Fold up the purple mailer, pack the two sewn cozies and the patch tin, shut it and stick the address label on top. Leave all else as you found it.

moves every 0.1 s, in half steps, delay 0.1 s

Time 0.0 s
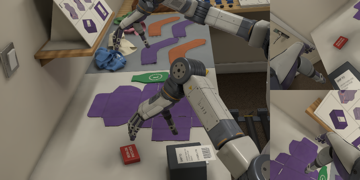C528 R484629579500600500401500514096t515488623i521606624m504606625r487607622l472604602e555621633 L496656476500600500599500486096t515512623i521394624m504394625r487393622l472396602e552649406

hold
Rt500499499i500502499
Rt500492497i500509496m500505498r500503499
Rt498485492i500516491m500513492r500510495l499505497
Rt499480487i500522485m500519487r500516490l499511492
Rt500483487i500515488m500518486r500517488l498518484
Rt500490491i500511489m500513490r500511491l499514487
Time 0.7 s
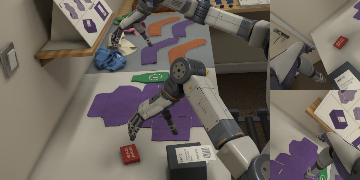C528 R484629579500600500401500514096t514474616i521619618m504618618r487616617l471609599e555621633 L496656476500600500599500486096t515512623i521394624m504394625r487393622l472396602e552649406

Rt501496495r500507493
Rr500506495l499504495
Rt501500500i500499501m500498501r500502498l500501499
R511508511500494500500t500508507i500487510m500487510r500489509l502495505
R525522529500486500500t500512510
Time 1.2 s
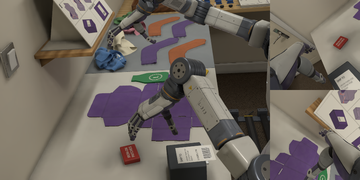C528 R484629579500600500401500514096t515464607i521629607m504630609r487630606l470623586e555621633 L496656476500600500599500486096t515512623i521394624m504394625r487393622l472396602e552649406

R544538553500478500500t500510508i500495504m500496503r500494505l501496504
R562550573500470500500t500509505i500497501m500500499r500497502l501496504
R571560583500464500500t500498498i500498502m500498502r500498501l500497503
R575562586498460499500t500497498l500497503
R575562584498460499500t500497498m500496503r500499501l500498502
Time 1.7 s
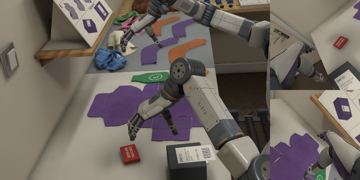C528 R497641595499600500400500490096t515476616i521618617m504620617r487618615l472616594e573634653 L496656476500600500599500486096t515512623i521394624m504394625r487393622l472396602e552649406

R575560584501462498500t500502502e618538566
R577562585501462498500t500509504i500494502m500496501
R575562584498462499500t501520507i500488504m500493502
R575564586498460499500t500501501i500500499m500501500
R575562586500460500500t500495498i500505498m500503499
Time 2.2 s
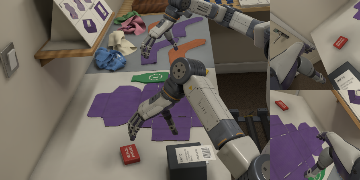C528 R514655613500600500408500461096t515482619i521611620m504614620r487617616l472614595e598641665 L496656476500600500599500486096t515512623i521394624m504394625r487393622l472396602e552649406

R575562584500462500500
R575562584501462498500
R575562586501462498500
R573562585500460500500
R573562585500460500500
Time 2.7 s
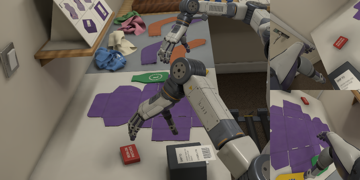C528 R533670634500600500426500433096t515478617i521616618m504617619r487617616l472614595e626641668 L496656476500600500599500486096t515512623i521394624m504394625r487393622l472396602e552649406

R575562586500460500500
R567556577500464500500
R554546561500472500500
R533530538501482498500
R515514516
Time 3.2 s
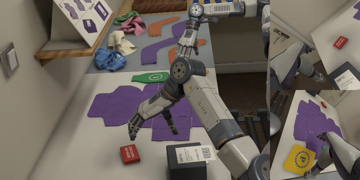C528 R550685655500600499451499413096t515477617i521616618m504617619r487617616l472614595e639636666 L496656476500600500599500486096t515512623i521394624m504394625r487393622l472396602e552649406

R503502503
R500500500502500501500
hold
hold
R500518500500498500500
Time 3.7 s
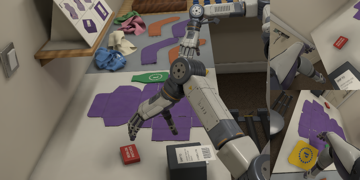C528 R551686656500600500452500412096t515477617i521616618m504617619r487617616l472614595e639636666 L496656476500600500599500486096t515512623i521394624m504394625r487393622l472396602e552649406

R502536501
R502552501500496500500
R502558501
R500554500
R500544500
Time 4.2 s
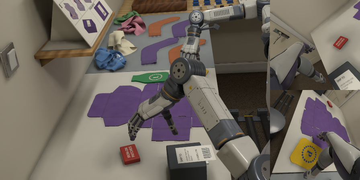C528 R552696656500600500454500411096t515477617i521616618m504617619r487617616l472614595e638637667 L496656476500600500599500486096t515512623i521394624m504394625r487393622l472396602e552649406

R500524500
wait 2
R500500500
hold
Rt500509505i500488506m500488506r500487506l500489508
Rt500511506
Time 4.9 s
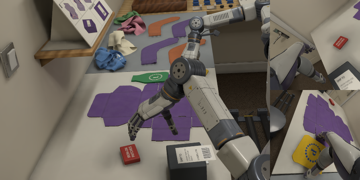C528 R552701656500600500454500411096t515477617i521616618m504617619r487617616l472614595e638637667 L496656476500600500599500486096t515512623i521394624m504394625r487393622l472396602e552649406

Ri500489506m500489505r500488505
Rt500507503i500498502m500496502r500498502l500495503
Rt500502501i500498501m500496501r500497500
Rt500503501i500497501m500496501
Ri500497501
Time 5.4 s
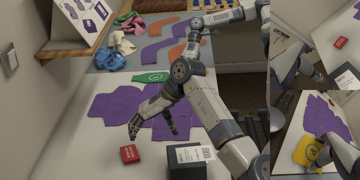C528 R551700656499600500454499411096t515488623i521603625m504608624r487604622l472602604e638637667 L496656476500600500599500486096t515512623i521394624m504394625r487393622l472396602e552649406

Rt500503501m500496501
Rt500503501
hold
Rt500507502i500501500m500501500r500498500l500499501
Rt500512503i500498501m500499501
Rt500518503i500494501m500497500
Rt500517503
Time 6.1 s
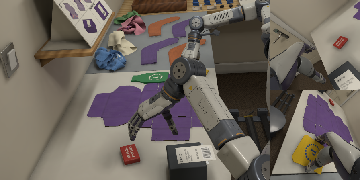C528 R552700656499600500454500411096t515492624i521602625m504607625r488601621l472600605e638637667 L496656476500600500599500486096t515512623i521394624m504394625r487393622l472396602e552649406

Rm500497500
Rt501509500i500499500m500497501r500499500l500501500
Rt500503500
Rt500501499i500503499m500498501r500499500
R501504503501500498500t500497499i500505499r500498500l500499500
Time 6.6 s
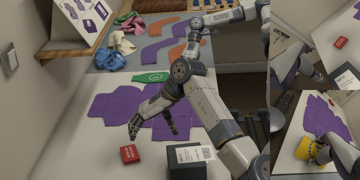C528 R551700656499600500454499411073t515509627i521591628m504604625r488600621l472599605e638637667 L496656476500600500599500486096t515512623i521394624m504394625r487393622l472396602e552649406

Rt500494499i500507499m500500501
Rt500494499l500499501
Rt500494499i500504498r500499501
Ri500502499m500499500
R500506500t500497499r500499500
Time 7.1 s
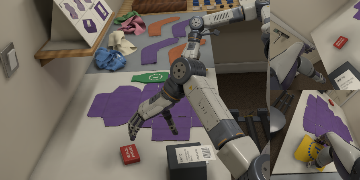C528 R552700656499600499454499411085t515501625i521598626m504605625r488598622l472598605e638637667 L496656476500600500599500486096t515512623i521394624m504394625r487393622l472396602e552649406

hold
R500504500t500504501i500497501m500497501r500498500l500499501
R500502500t501511501i500494501m500495501
Rt501515501i500492501m500494501
R500502500
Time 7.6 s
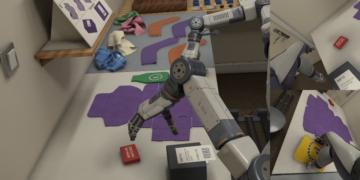C528 R551700656499600499454499411080t515504625i521596627m504604625r488596622l473596607e638637667 L496656476500600500599500486096t515512623i521394624m504394625r487393622l472396602e552649406

Rt500508500i500495500m500493501r500498500l499500500
Rt500506499i500495499m500492500r500496500l500498501
Rt500505499
Rt500506499i500495500m500492500r500495500l500497501
Rt500508498i500492499m500490500r500492500l500494502
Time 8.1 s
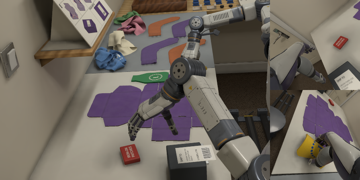C528 R551700656500600500454499411063t516516625i521588626m504598625r488593622l473593608e638637667 L496656476500600500599500486096t515512623i521394624m504394625r487393622l472396602e552649406

Rt500508498m500490500l500494501
Rt500508498i500493499m500490500r500493500l500494501
Rt500508499i500493500m500490500r500493500l500493500
Rt500507499i500493500m500491500r500493500l500494500
Rt500506499i500493499m500492500r500494500l500494500
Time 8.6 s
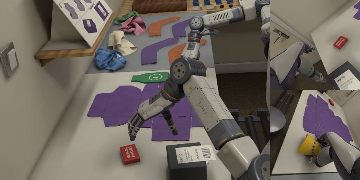C528 R551700656500600500454500411041t516526623i521578625m504586625r488582622l473583610e638637667 L496656476500600500599500486096t515512623i521394624m504394625r487393622l472396602e552649406

Rt500506499i500494499m500493500r500494500l500495500
Rt500506499i500494499m500494500r500494500l500495500
Rt500506499m500494500l500496500
Rt500505499i500496500m500495500r500496500l500496500
Rt500504500i500496500m500495500r500496500
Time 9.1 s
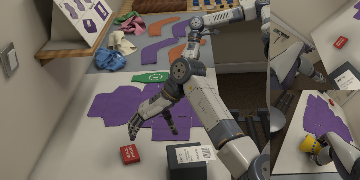C528 R551700656500600500454500411026t516534622i521570624m504578625r488574622l473575609e638637667 L496656476500600500599500486096t515512623i521394624m504394625r487393622l472396602e552649406

Rt500504500i500496500m500495500l500497500
Rt500504500i500496500m500495500r500496500l500497500
R502490501t500504499i500496499m500496500r500496500l500496500
R502472501t500502500i500497500m500497500r500496500l500496500e506504500
R502448505500498500500t500499500i500499500r500497500
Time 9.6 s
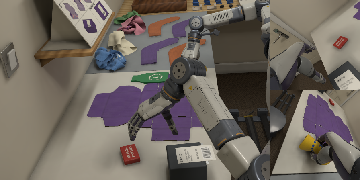C528 R552700656500600500454500411017t516537622i521566625m504572625r488569622l473571609e638637667 L496656476500600500599500486096t515512623i521394624m504394625r487393622l472396602e552649406

R504434512500494500500t500497501l500498500
R515444533500482500500t499496501i500501500r500498500l500498500
R527468559500470500500t499497501
R533496577500462500500t499497501
R534512579500460500500
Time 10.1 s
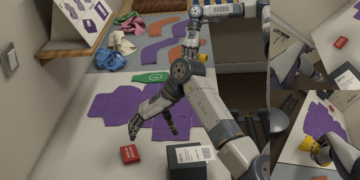C528 R555687664499600500468500405022t515532623i521567625m504571624r488566622l473567609e637638667 L496656476500600500599500486096t515512623i521394624m504394625r487393622l472396602e552649406

R529530560501468498500
R517546534501482498500i501500500
R508554514501492498500t500499500m500501501
R502554505
R499540502
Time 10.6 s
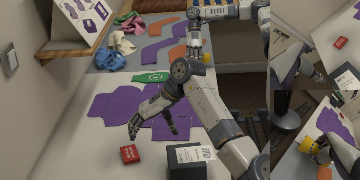C528 R560695675500600500486500401025t515530624i521567625m504571625r488566622l473567609e633640668 L496656476500600500599500486096t515512623i521394624m504394625r487393622l472396602e552649406

hold
Ri499500500
hold
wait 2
Rt500499500i500501501m500501500r500501500l500501500
Rt500488502i501512502m500511501r499512502l499512501
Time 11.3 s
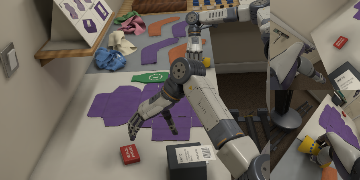C528 R560700675500600500486500401027t515528624i521568625m504572625r488566622l473567609e632640668 L496656476500600500599500486096t515512623i521394624m504394625r487393622l472396602e552649406

Rt500470502i501528502m500523502r500527502l499525498
Rt501466499i500533499m500530500r500531501l499533494
Rt500469495i500526496m500523498l500520495
Rt500479493i500513496m500515497r500517497l501511495
Rt500485495i500505498m500506499r500511497l501505497
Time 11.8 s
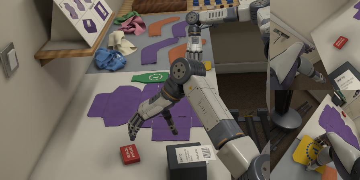C528 R560700675500600500486500401096t515490624i521602626m504603626r487598624l472599605e632640668 L496656476500600500599500486096t515512623i521394624m504394625r487393622l472396602e552649406

Rt500493498i500504499m500502500
Rt500503502r500502499
Rt500507503m500499500
Rt500507503
hold
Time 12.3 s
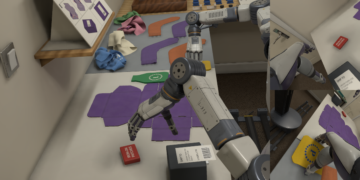C528 R560700675500600500486500401096t515485622i521606624m504607625r487607621l473602604e632640668 L496656476500600500599500486096t515512623i521394624m504394625r487393622l472396602e552649406

hold
hold
Rt500501500
hold
hold
Rl499502499
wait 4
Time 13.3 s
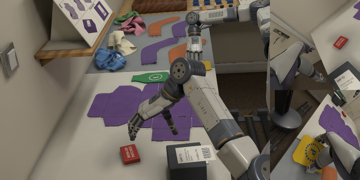C528 R560700675500600500486500401096t515488623i521606624m504606625r487607621l472604602e632640668 L496656476500600500599500486096t515512623i521394624m504394625r487393622l472396602e552649406

R500482500
R500462500
R500440500
R500428500
R500434500
R500446500
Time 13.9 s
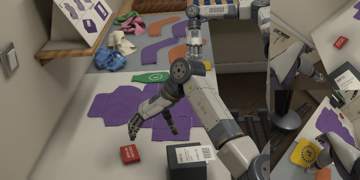C528 R560688675500600500486500401096t515488623i521606624m504606625r487607621l472604602e633639668 L496656476500600500599500486096t515512623i521394624m504394625r487393622l472396602e552649406

R500470500
hold
hold
hold
hold
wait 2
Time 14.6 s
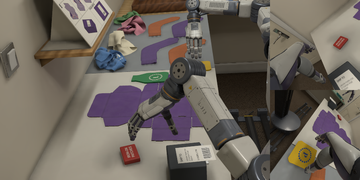C528 R560683675500600500486500401096t515488623i521606624m504606625r487607621l472604602e633639668 L496656476500600500599500486096t515512623i521394624m504394625r487393622l472396602e552649406

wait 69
R473502492t500493497i500509495m500509495r500509495l500507495
R444502483t500489494i500512493m500510494r500510495l501507495
R412504473i500509494m500509495r500509495
R393504466l500504497
R382506462l499504497e394526497
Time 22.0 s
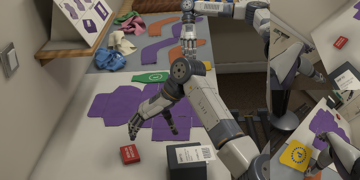C528 R551683672500600500486500401096t516479618i521615618m504615620r487616617l473609599e625642668 L496656476500600500599500486096t515512623i521394624m504394625r487393622l472396602e552649406

R379506463502502501500l499504497e391520489
R379506463l499504497e387516481
R381506464e385516471
R381506464499502502500e386510463
R383506464e385502454
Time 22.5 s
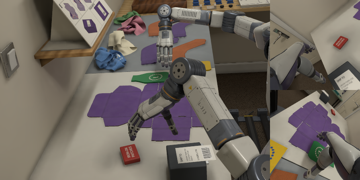C528 R518685662501600500485500401096t515478617i521616618m504616619r487617616l472614595e591648663 L496656476500600500599500486096t515512623i521394624m504394625r487393622l472396602e552649406

R402506470e402496454
R424502476
R459502489
hold
R499500502
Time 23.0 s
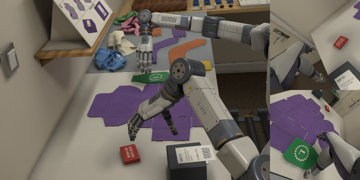C528 R500686656500600500484500401096t515478617i521616618m504616619r487617615l472614595e574647654 L496656476500600500599500486096t515512623i521394624m504394625r487393622l472396602e552649406

hold
hold
R504518500500496500500
R511536500500490500500
R515552499500488500500
